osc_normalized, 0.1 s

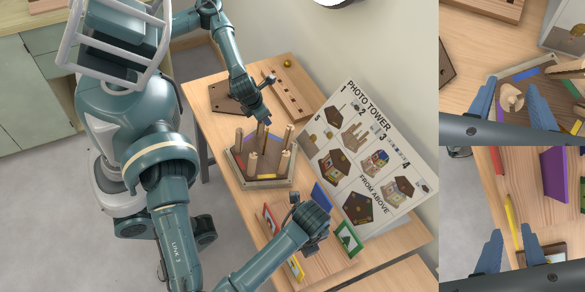R 305 -464 170, 4 1 -100, 100 1 4, 26. L 436 -23 128, 43 3 -90, 6 -100 0, 41. Base. Camera 24 -649 1052, 20 52 -83, 93 -38 -1

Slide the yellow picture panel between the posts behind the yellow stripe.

[0.000, 0.000, 0.000, 0.000, 0.000, 0.000, 0.52, 0.002, 0.006, 0.075, 0.000, 0.000, 0.000, 0.25, 0.000, 0.000, 0.000]
